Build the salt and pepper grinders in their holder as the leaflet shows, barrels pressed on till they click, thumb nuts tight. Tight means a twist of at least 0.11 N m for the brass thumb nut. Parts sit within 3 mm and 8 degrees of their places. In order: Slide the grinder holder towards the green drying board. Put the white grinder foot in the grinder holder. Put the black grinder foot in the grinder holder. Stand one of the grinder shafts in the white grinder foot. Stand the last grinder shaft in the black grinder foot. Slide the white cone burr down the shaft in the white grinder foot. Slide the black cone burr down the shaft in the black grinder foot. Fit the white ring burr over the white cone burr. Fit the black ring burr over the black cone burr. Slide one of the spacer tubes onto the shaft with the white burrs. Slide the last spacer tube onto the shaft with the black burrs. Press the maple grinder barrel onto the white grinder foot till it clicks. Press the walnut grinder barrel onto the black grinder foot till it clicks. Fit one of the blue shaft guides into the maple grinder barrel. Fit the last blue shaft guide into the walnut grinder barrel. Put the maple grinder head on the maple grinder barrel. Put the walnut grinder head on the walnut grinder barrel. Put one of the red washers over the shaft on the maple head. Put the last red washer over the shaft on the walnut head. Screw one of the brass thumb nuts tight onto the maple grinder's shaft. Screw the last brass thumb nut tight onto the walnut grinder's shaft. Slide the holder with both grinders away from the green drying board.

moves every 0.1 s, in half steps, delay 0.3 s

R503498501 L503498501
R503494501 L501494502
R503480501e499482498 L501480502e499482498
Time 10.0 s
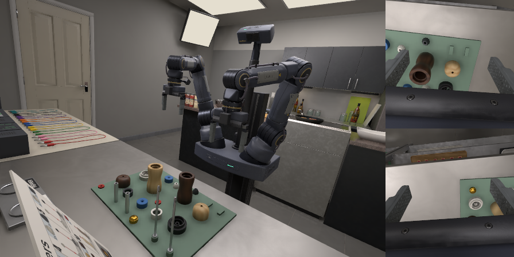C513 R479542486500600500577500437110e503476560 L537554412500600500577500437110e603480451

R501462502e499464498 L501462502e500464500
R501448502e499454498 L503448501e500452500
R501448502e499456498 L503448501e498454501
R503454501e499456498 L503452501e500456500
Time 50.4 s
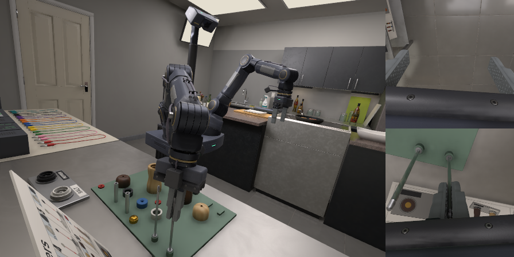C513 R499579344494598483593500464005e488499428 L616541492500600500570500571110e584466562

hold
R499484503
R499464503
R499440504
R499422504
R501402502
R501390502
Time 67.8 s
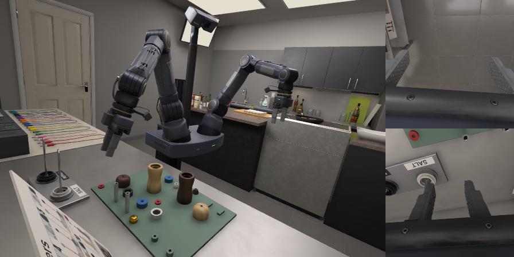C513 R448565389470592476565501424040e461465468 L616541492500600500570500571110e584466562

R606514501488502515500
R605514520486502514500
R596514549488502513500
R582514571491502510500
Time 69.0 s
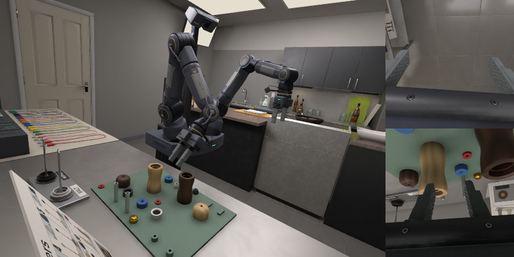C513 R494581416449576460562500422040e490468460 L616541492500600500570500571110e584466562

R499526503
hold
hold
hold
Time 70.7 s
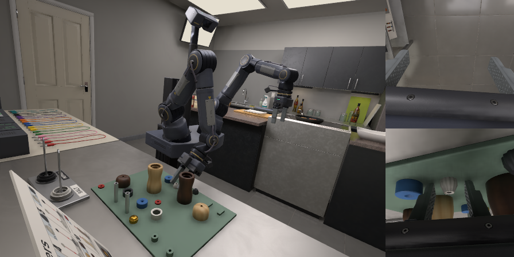C513 R495604418449576460562500421040e509482449 L616541492500600500570500571110e584466562

hold
hold
hold
hold
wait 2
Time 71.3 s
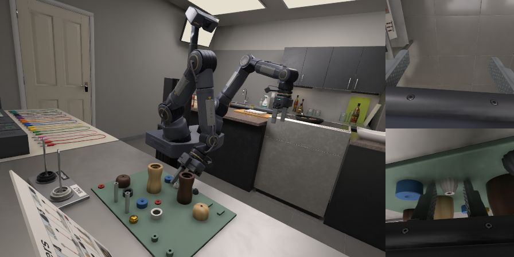C513 R495603418449576460562500421023e509482449 L616541492500600500570500571110e584466562

R498498501500500500492
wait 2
R499500503
hold
R499496503
R499480503
R500456500
R500424500
R496400499
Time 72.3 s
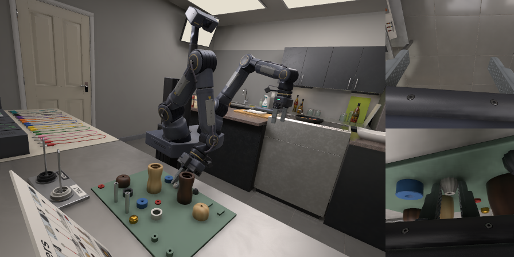C513 R495602419449577460562500422022e507481450 L616541492500600500570500571110e584466562

R483392487500498500500
R466398470
R447422447499496503500
R433442430499492503500
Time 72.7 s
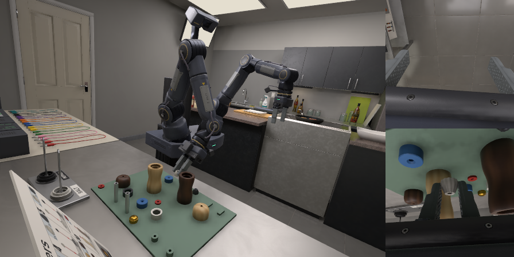C513 R494581417450577460563500422022e492469459 L616541492500600500570500571110e584466562

R421454422498490501500
R415458426500490500500
R408456437500490500500
R404456451498490501500
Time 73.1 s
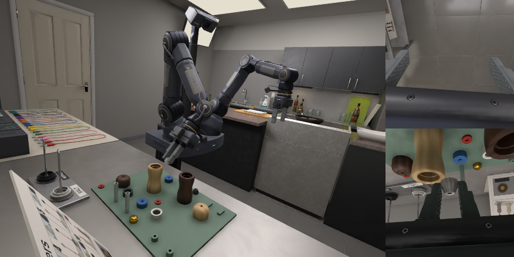C513 R480570402452577457567500426022e476465465 L616541492500600500570500571110e584466562

R396456469498490501500
R392456483500490500500
R393456497500490500500
R389458503498490501500
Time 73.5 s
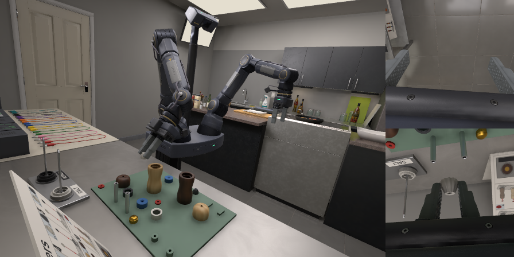C513 R460561393455577454572500431022e464463471 L616541492500600500570500571110e584466562

R389464505498490501500
R390468501500490500500
R390478494500492500500
R388492489
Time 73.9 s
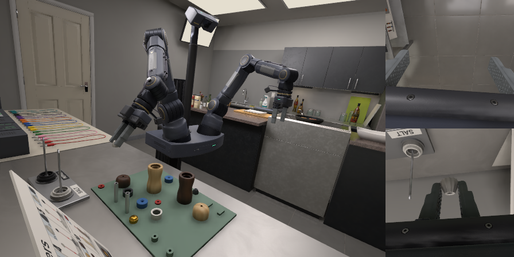C513 R440554392458576451576500435022e454462483 L616541492500600500570500571110e584466562

R391506481
R398512475
R417512476
R439510483
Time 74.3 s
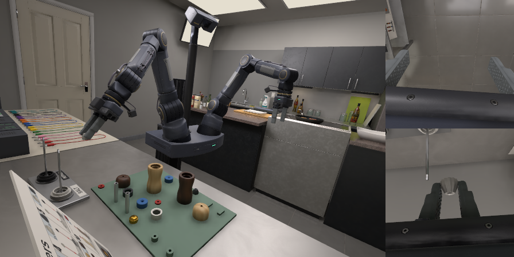C513 R417552390460577450579500438022e455462481 L616541492500600500570500571110e584466562

R466506493
hold
hold
hold
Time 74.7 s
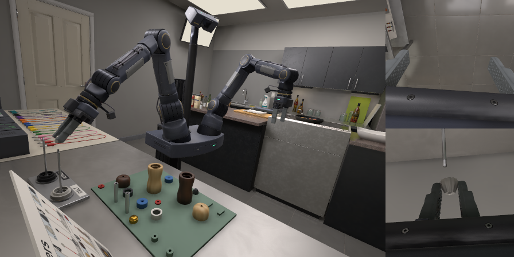C513 R403555385460576449578500438022e459464470 L616541492500600500570500571110e584466562

hold
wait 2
R503500503
hold
R501498502
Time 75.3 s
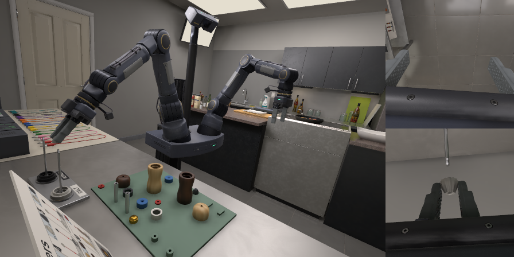C513 R404555385460576449579500438022e459464470 L616541492500600500570500571110e584466562

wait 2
R499500503
R499504503
R498508505
R498510505
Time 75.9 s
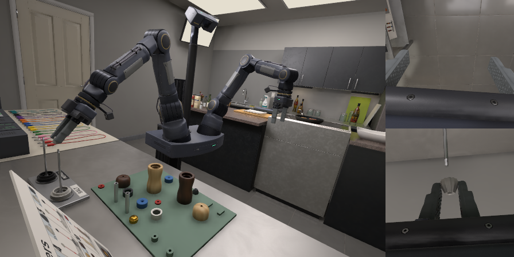C513 R404555385460576449579500438022e459465470 L616541492500600500570500571110e584466562

R499510503
R499510503
R499510503
R499510503
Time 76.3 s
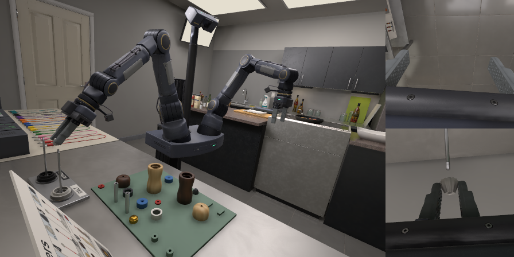C513 R404557385460576449579500438022e459465469 L616541492500600500570500571110e584466562

R499510503
R499510504
R499510504
R501510502
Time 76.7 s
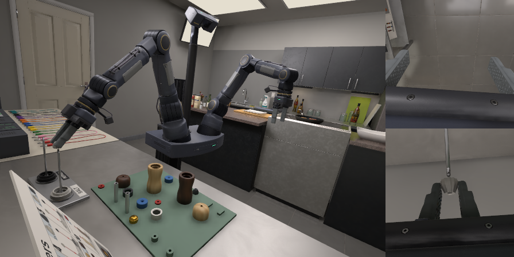C513 R403560385460576449579500438022e459466467 L616541492500600500570500571110e584466562

R501510502
hold
hold
hold
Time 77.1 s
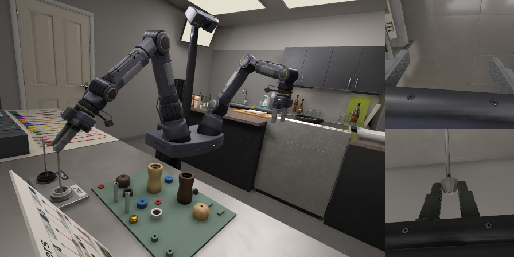C513 R403562385460576449579500438022e459467465 L616541492500600500570500571110e584466562

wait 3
R497496503
hold
R499498503
hold
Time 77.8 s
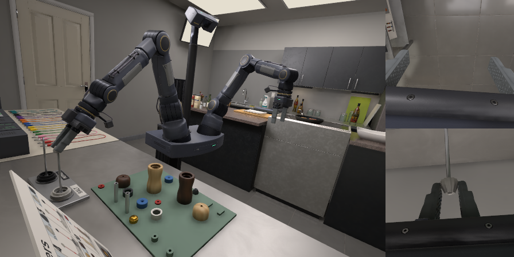C513 R403563385460576449579500438022e459467465 L616541492500600500570500571110e584466562

hold
R499508503
R499524503
R501544502
R501560504
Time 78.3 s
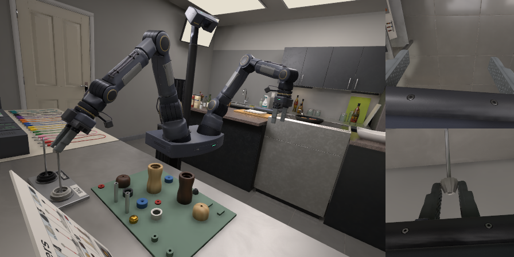C513 R403563385460576449579500438022e459467465 L616541492500600500570500571110e584466562

R501568502
R499568503
R501570504
R501568504
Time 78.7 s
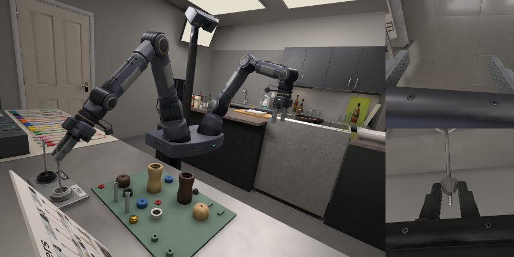C513 R403575385460576450579500438022e458471457 L616541492500600500570500571110e584466562

R501564504
R501558502
R501544502
R501526502
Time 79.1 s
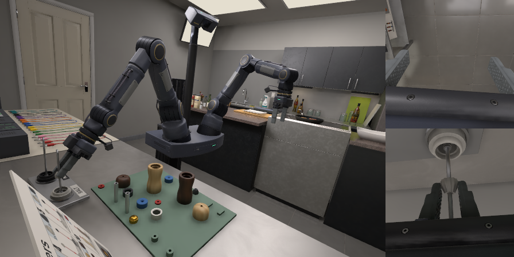C513 R403589385460576449579500438022e456479447 L616541492500600500570500571110e584466562

R499510504
R499502504
hold
R501498502
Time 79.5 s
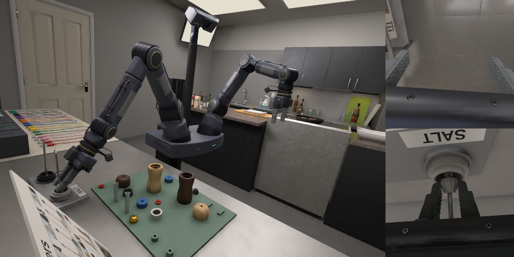C513 R404596385460576449579500438022e456484442 L616541492500600500570500571110e584466562

R501498502500500500514
hold
hold
hold
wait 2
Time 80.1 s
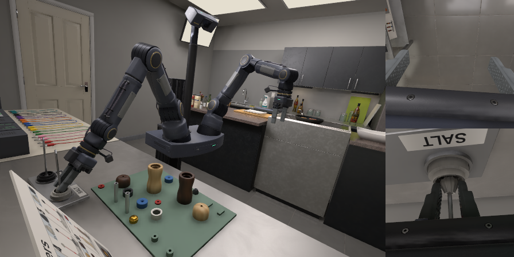C513 R404596385460576449579500438026e456484442 L616541492500600500570500571110e584466562

hold
hold
R499478503
R501458502
R501434502
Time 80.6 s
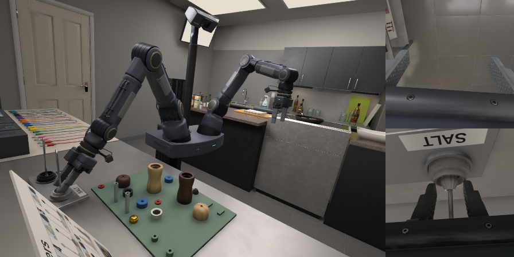C513 R404596385460576449579500438036e456484442 L616541492500600500570500571110e584466562

R501424502
R499418503
R499416503
R501414502
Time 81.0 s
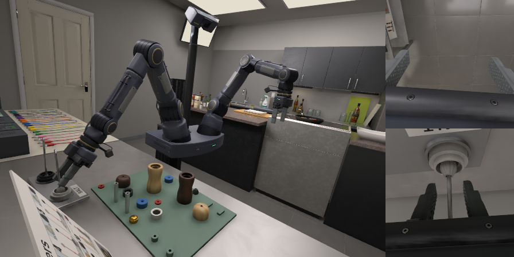C513 R404587385460576449579500438036e457477450 L616541492500600500570500571110e584466562

R501416502
R501416502
R503416501500500500503e495472559
R523418500
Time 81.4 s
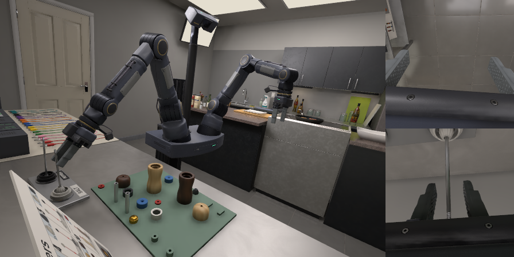C513 R404570385460576449579500438036e459468461 L616541492500600500570500571110e584466562

R548430498500500500500
R582462492500498500500
R601494492
R616512491
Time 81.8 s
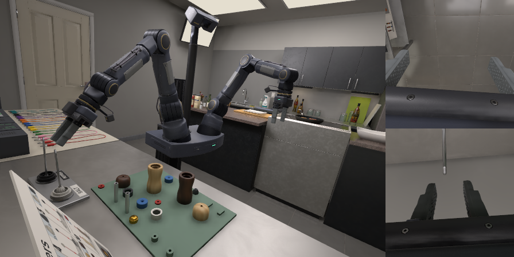C513 R409551385461577449579500438039e458463474 L616541492500600500570500571110e584466562

R616514491
R617514490500498500500
R617514490
R616514493
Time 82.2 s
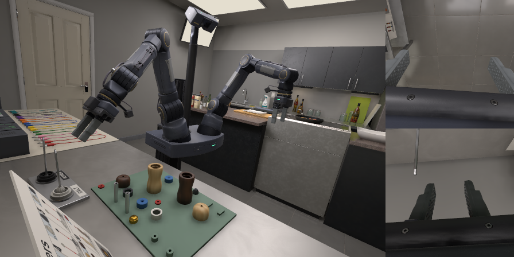C513 R431552383460577449579500439039e458462477 L616541492500600500570500571110e584466562

R618514497
R616514504499498498500
R617516512
R612514524500498500500
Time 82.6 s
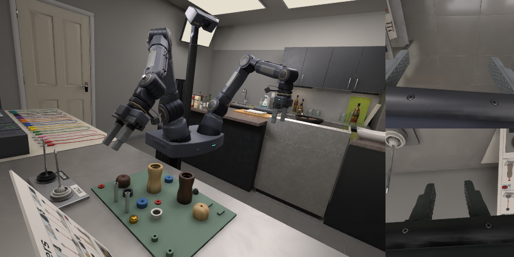C513 R455555381461577449580501440039e464463472 L616541492500600500570500571110e584466562

R610514535
R604514548500498500500
R601516558
R596514568500498500500
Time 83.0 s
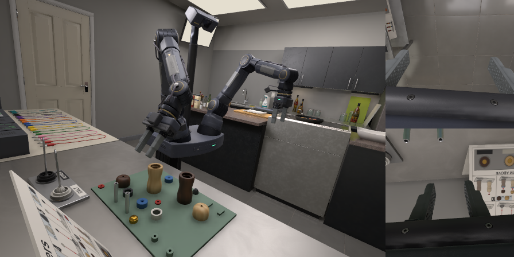C513 R476558384461577448580500441039e472463468 L616541492500600500570500571110e584466562

R591514572500498500500
R586522576
R581536573
R568562561500498500500
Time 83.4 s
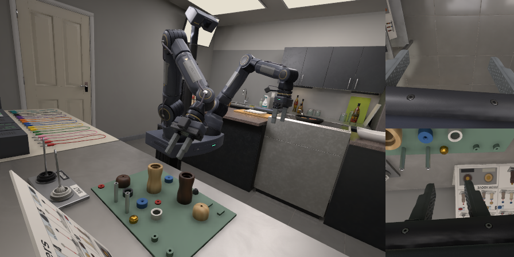C513 R497561396462576448581501441039e480463469 L616541492500600500570500571110e584466562

R551586543
R528604526e594542467
R511604513
R500588506
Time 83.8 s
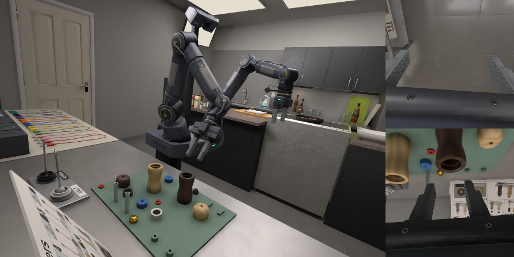C513 R514574411462576447582500442039e496466467 L616541492500600500570500571110e584466562

R497562503
R498528501
R498508501
hold
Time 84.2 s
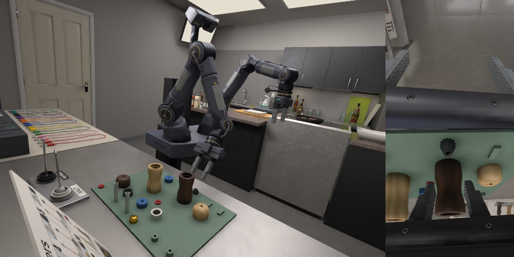C513 R515591412462576447582501442039e511475461 L616541492500600500570500571110e584466562

hold
hold
hold
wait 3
R499510498
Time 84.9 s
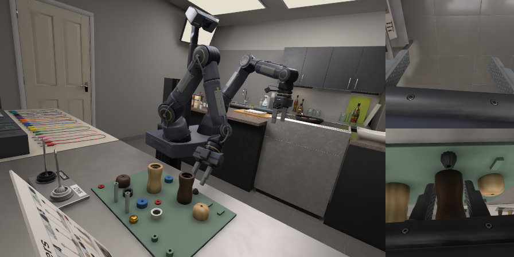C513 R515593412463576447582500442039e512476461 L616541492500600500570500571110e584466562

R499524498
R498538501
R498542501501502497500
R498536501
R498524501
hold
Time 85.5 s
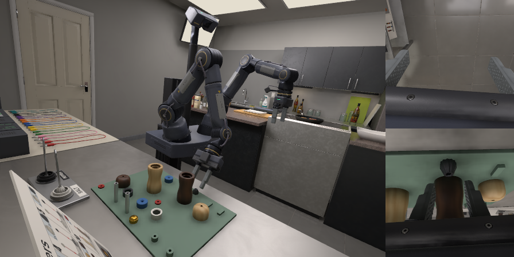C513 R515600412463577448582500442039e518481458 L616541492500600500570500571110e584466562

hold
hold
R499500503500500500478
hold
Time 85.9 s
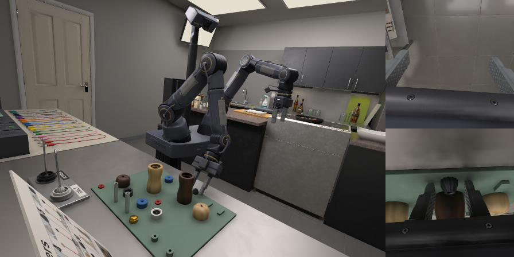C513 R515603412463577448581500442039e520483457 L616541492500600500570500571110e584466562

hold
hold
hold
hold
hold
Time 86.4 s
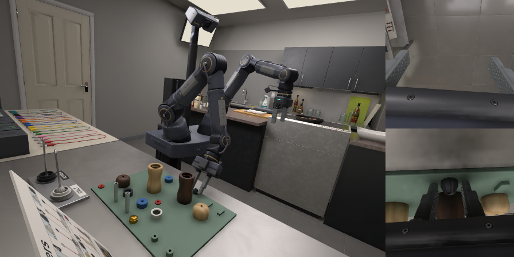C513 R515603412463577448581500442023e520483457 L616541492500600500570500571110e584466562

R498498501500498500492
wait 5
R501480502
R501456502
R498426501
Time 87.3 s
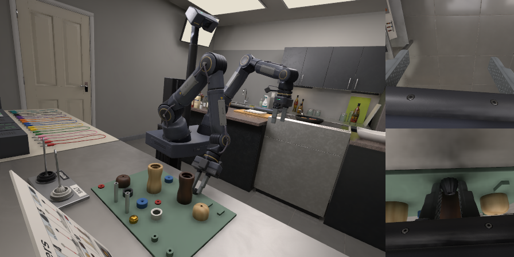C513 R515603412463577448582500442022e520483458 L616541492500600500570500571110e584466562

R498402501
R498388501498502501500
R496384501
R489384493
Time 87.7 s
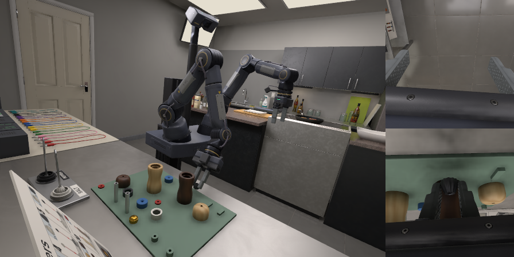C513 R515593412463577448582500443022e509474462 L616541492500600500570500571110e584466562

R476390485
R449412469500502500500
R425436456500506500500
R409464445501508502500
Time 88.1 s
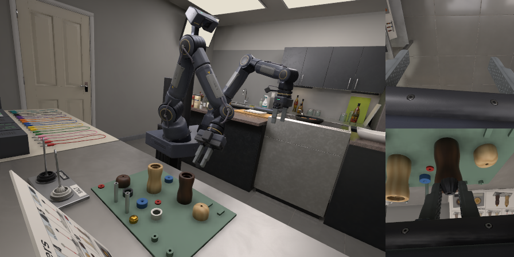C513 R513567410463577448582500442022e489464469 L616541492500600500570500571110e584466562

R403482441499508503500
R400492440498506501500
R401494442498506501500
R399496449500506500500
